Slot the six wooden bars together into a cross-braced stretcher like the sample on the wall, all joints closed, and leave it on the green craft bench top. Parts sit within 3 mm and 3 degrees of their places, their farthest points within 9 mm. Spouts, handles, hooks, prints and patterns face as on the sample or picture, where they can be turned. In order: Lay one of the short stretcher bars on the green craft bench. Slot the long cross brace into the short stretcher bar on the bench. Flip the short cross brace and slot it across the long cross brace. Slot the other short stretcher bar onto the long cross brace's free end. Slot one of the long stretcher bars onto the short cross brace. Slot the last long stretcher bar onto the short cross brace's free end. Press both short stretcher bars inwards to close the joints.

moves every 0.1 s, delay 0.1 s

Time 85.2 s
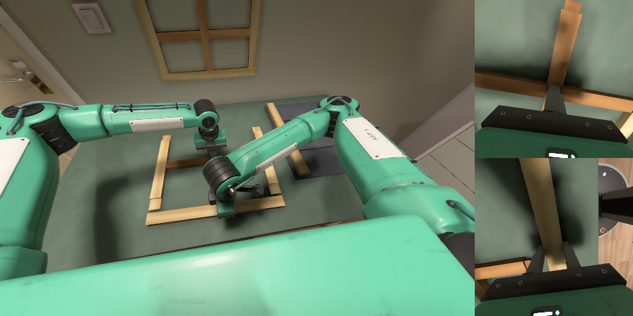C552 R491633298499600499512499401037e573573343 L479631352500600500599500513000e392560318 E491553

R500501505
R500501506
R499501506
R499501506
R499501506
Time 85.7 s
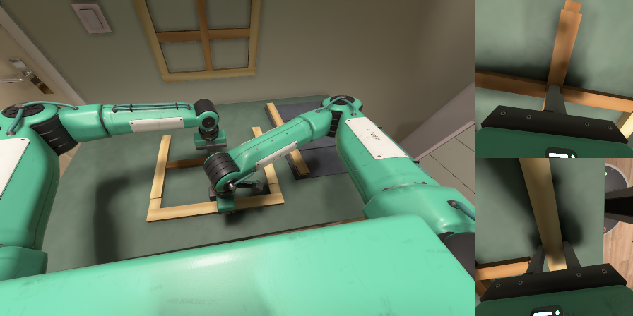C552 R491633301499600499512499401037e574573343 L479631352500600500599500513000e392560319 E491553

R499501506
R499501506
R499501507
R499501506
R499501506
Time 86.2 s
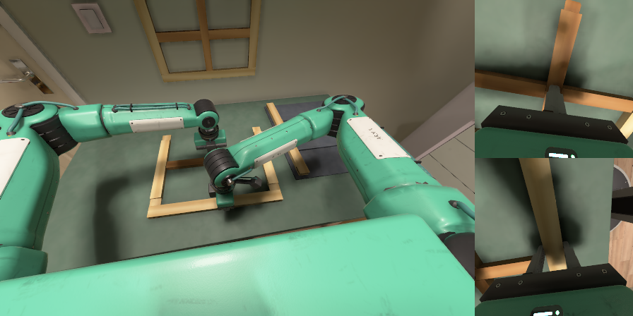C552 R490633304499600499512499401037e575572343 L479631352500600500599500513000e392560318 E491553

R499501506
R499501507
R499501507
R500501507
R500501506
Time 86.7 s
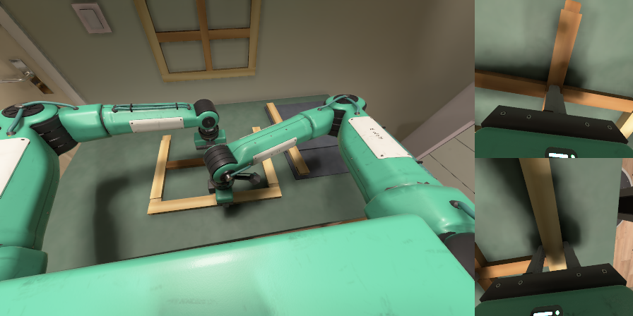C552 R490633307499600499512499401037e576572343 L479631352500600500599500513000e392560319 E491553

R500501506
R499501507
R499501507
R499501507
R500501507
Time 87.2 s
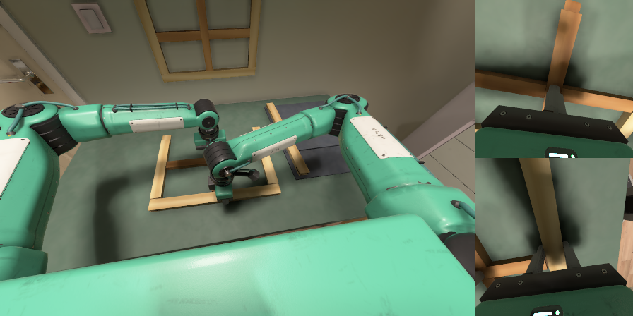C552 R489633310499600499512499401037e577572343 L479631352500600500599500513000e392560319 E491553

R500501507
R500501507
hold
hold
R500502504501500500513
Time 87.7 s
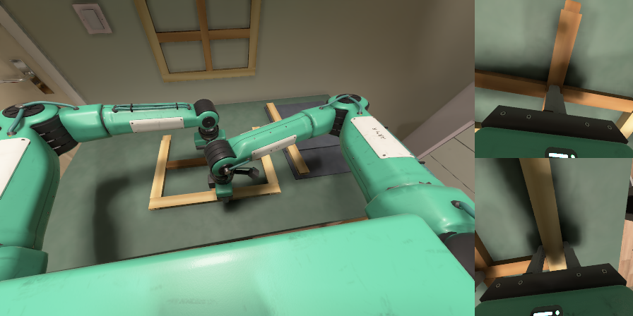C552 R489633311499600498512499401037e577572344 L479631352500600501599500513000e392560319 E491553

R500500501
R500489500
R503476497500500500500e500483502
R515472498500501500500
R530475501500502500500
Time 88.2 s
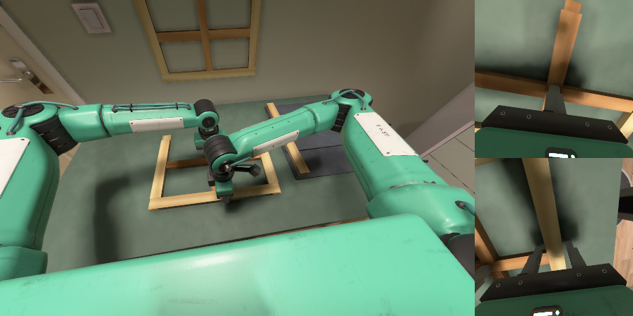C552 R492625310499600500512500401050e580566344 L479631351501600500599499513000e393560318 E491553

R542482507499505500500
R546487515499507500500
R540492528500512500500
R530495540500516499500
R522497547500518499500
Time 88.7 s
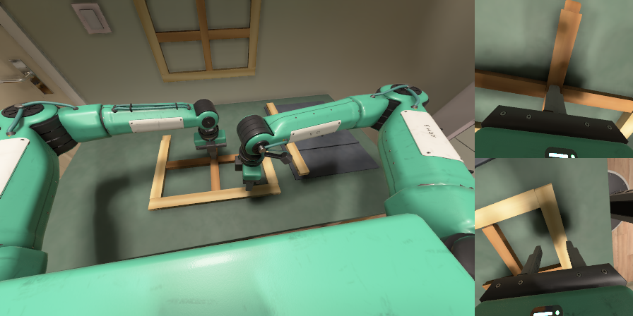C552 R512619321498600499493499400050e605561335 L479631352500600500599500513000e392560318 E491553

R517498550500518499500e520493490
R516499551500518499500
R516499550500519499500
R516499549500519500500
R516499550500519500500
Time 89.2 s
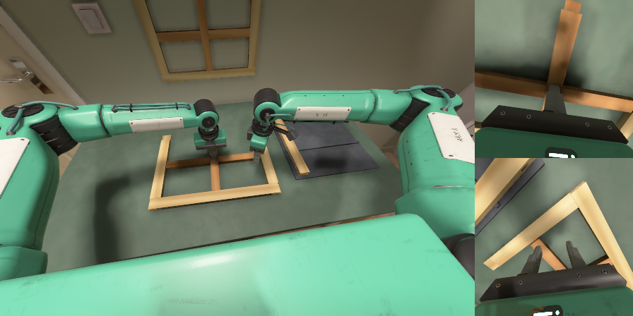C552 R522618348499600499460499409050e614559331 L479631351500600500599500513000e392560318 E491553

R516499550501519499500
R516499550501518499500
R516498550501518500500
R516499550501519500500e495496503
R515499550500519499500
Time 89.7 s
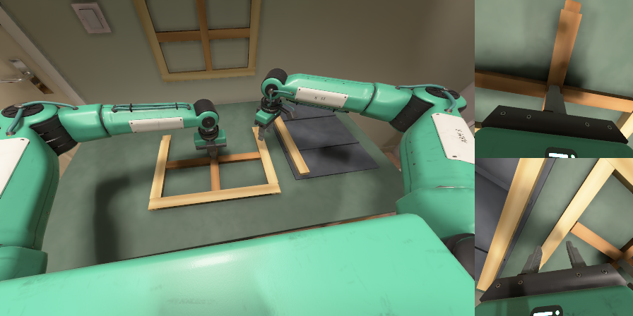C552 R531617375499600499430499428050e613559331 L479631351500600500599500513000e392560318 E491553

R515499550500518499500
R515499550501518499500
R516499550501519500497
R515498550501519500500
R515499550501519499500
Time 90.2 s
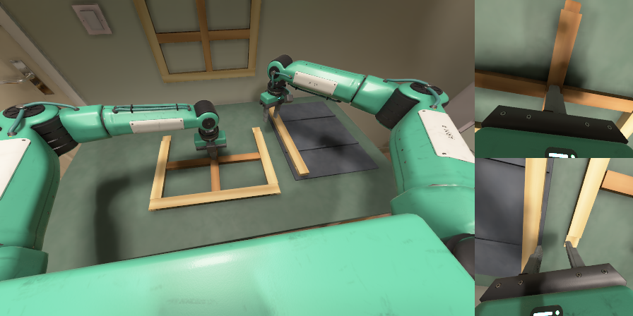C552 R541617401499600499410499457047e605559335 L479632351500600500599500513000e392561318 E491553

R514498549501518499500
R514498547501517500500
R510499537501513500500
R506500524501509499500
R502500512
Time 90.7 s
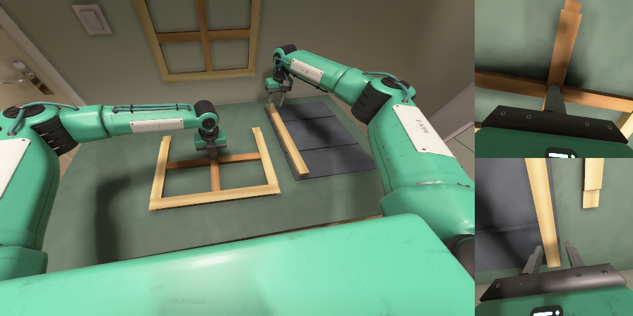C552 R548616422500600499401500483047e592559341 L479632351500600500599500513000e392561318 E491553

R500500504
R500500501501500500500
hold
hold
hold
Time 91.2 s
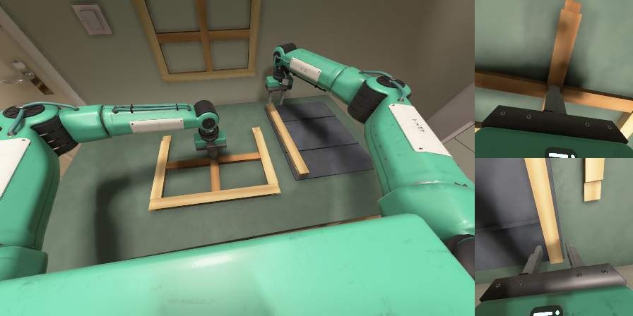C552 R548616423500600500401500484047e591559341 L479632351500600500599500513000e392561318 E491553

hold
R499501500
R498501500
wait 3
R502503487
R505505473
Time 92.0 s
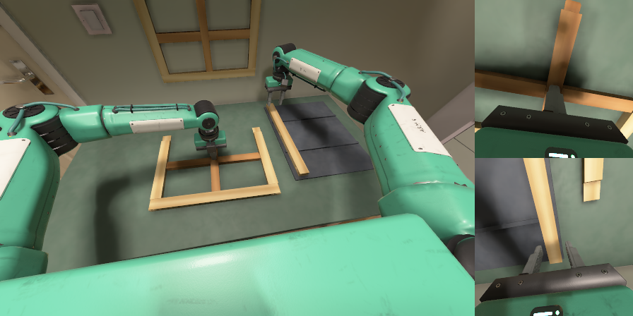C552 R548616423500600500401500484047e594559340 L479632351500600500599500513000e392561318 E491553

R509506462
R510507454
R511508450499500500500
R511508450
R510508450e536499477
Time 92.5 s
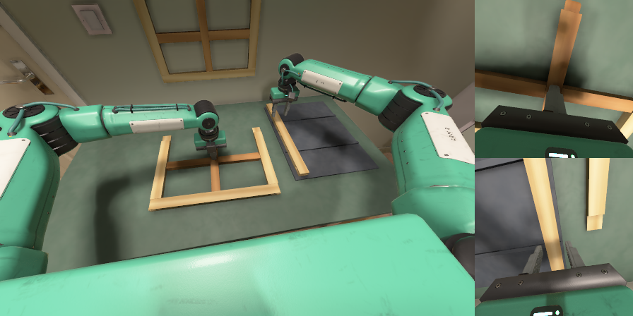C552 R552620400500600501401500484047e616561329 L479632351500600500599500513000e392561318 E491553

R510508451
R508508461
R505510473
R502514486
R501516495
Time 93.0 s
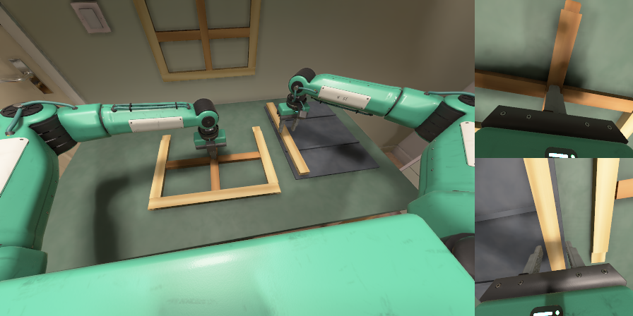C552 R556623380500600501401500484047e627561320 L479630352500600500599500513000e392560318 E491553

R500516499
R500516500
R499510500
hold
hold
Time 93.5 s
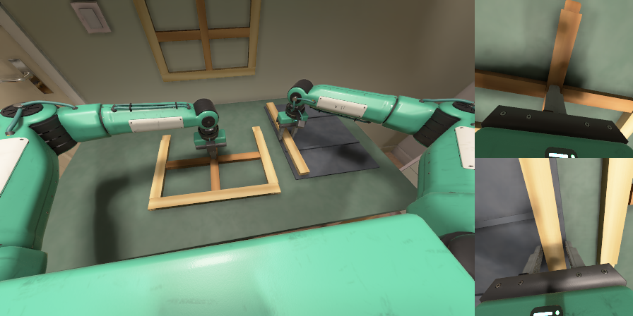C552 R556630379500600500401500484047e627563320 L479630351500600500599500513000e392560318 E491553

R500500501500500500460
R500500501500500500460
R500500501500500500460
R499500500500500500490
R499500500500500500490
R499500500500500500490
hold
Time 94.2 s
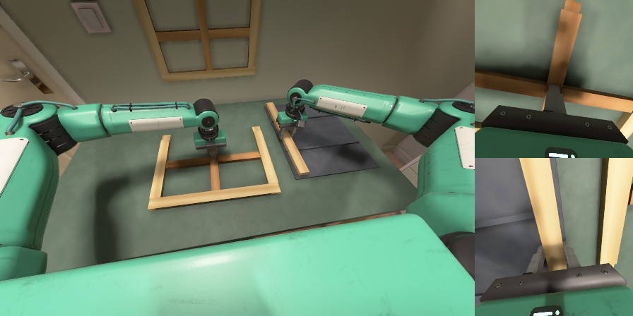C552 R556630379500600500401500484038e627563320 L479630351500600500599500513000e392560318 E491553

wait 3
R499488501
R496476502500499500500
R487473505500494500500
R478479506500489500500
R472489508500485500500
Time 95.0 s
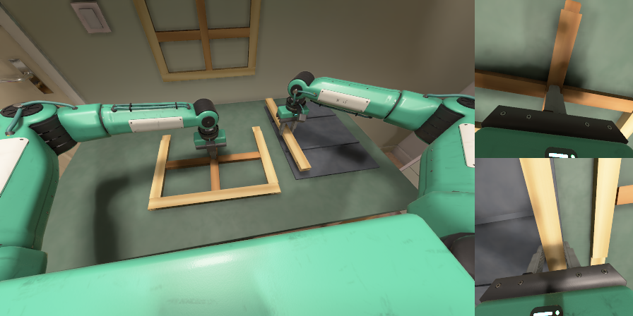C552 R553621380500600500402500478038e624560323 L478630352500600500599500513000e392560318 E491553

R470497510500483500500
R468502510500482500500
R468502509500482500500
R468502509500481500500e473498516
R468502509500481500500
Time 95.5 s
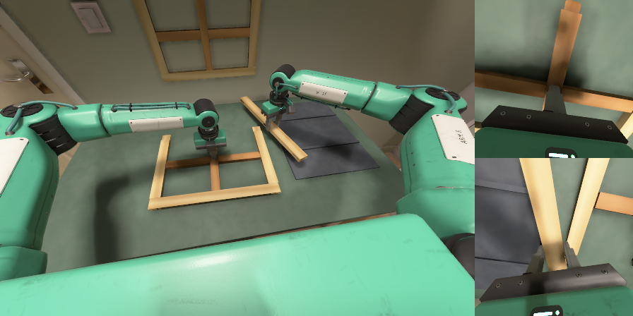C552 R536620385500600499415500448038e610560332 L479630351500600500599500513000e392560318 E491553

R468502510501482500500
R469502510501482501500
R469501510500482501500
R468501509500482500500
R468502509500482500500
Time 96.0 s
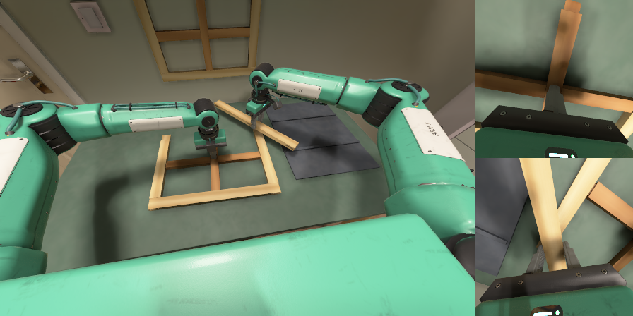C552 R521621390500600500435500424038e598560338 L479630351500600500599500513000e392560318 E491553

R468502509500482500500
R469502510501482501500
R468502510501482501500
R469502509500482500500
R468502509500482500500
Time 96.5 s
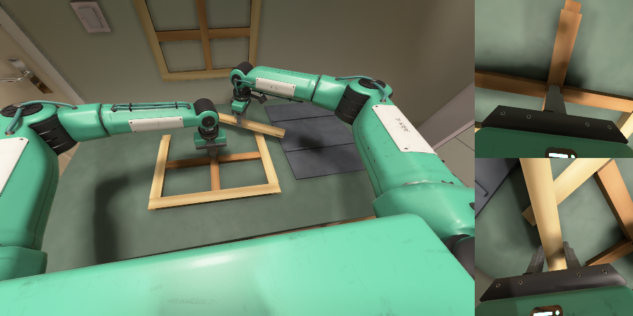C552 R502622395500600500469500405038e578561344 L479630351500600500599500513000e392560318 E491553

R468502509500482500500
R468504510500482500500
R467509510501482501500
R467516510501483501500
R473521508500488500500
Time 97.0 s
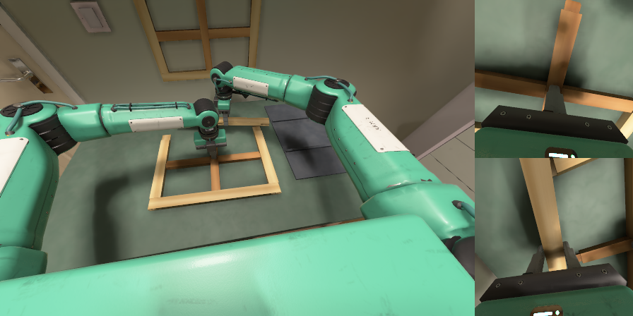C552 R485625400500600500503500400038e557564345 L479630351500600500599500513000e392560318 E491553

R481522506500493500500
R491515503
hold
hold
hold
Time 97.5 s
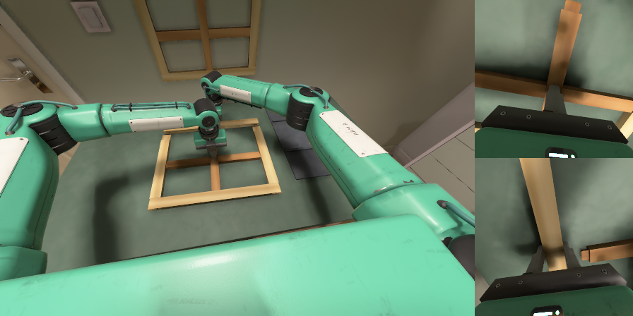C552 R478632402500600500512500401038e550567344 L479630351500600500599500513000e392560318 E491553

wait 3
R501500501
R502500501
hold
hold
R500500500
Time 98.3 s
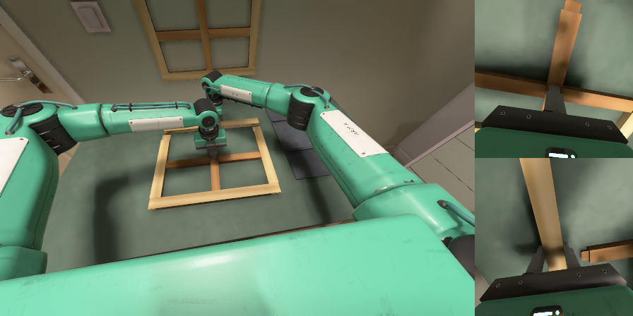C552 R478632403500600500512500401038e550567344 L479630351500600500599500513000e392560318 E491553

hold
R500502499
R500504498500499500500
R501504498
R501504497500499501500
R501503496
R501502495
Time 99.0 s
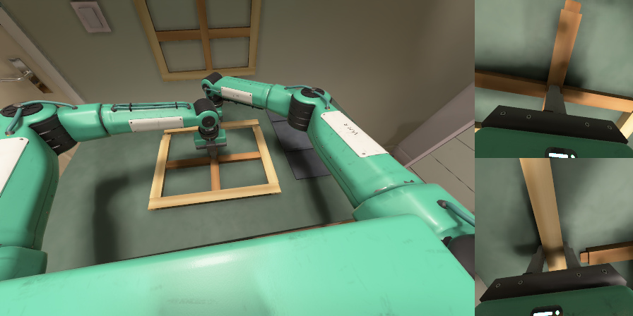C552 R478634401500600501513501401038e552567344 L479630351500600500599500513000e392560318 E491553

R501502494499500500500
R501502494
R501502494
R502502494
R502502494
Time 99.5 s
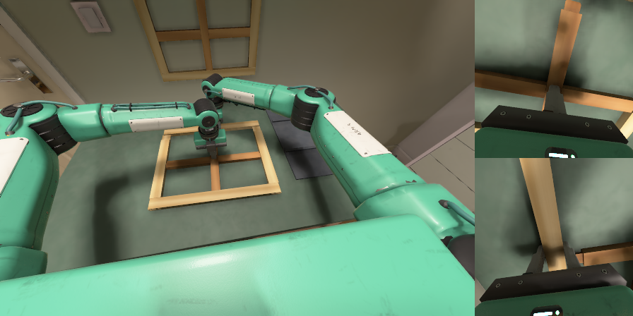C552 R478634399500600501513501401038e554567345 L479630351500600500599500513000e392560318 E491553

R501502495
R501502495
R501502494
R501502494
R501502494
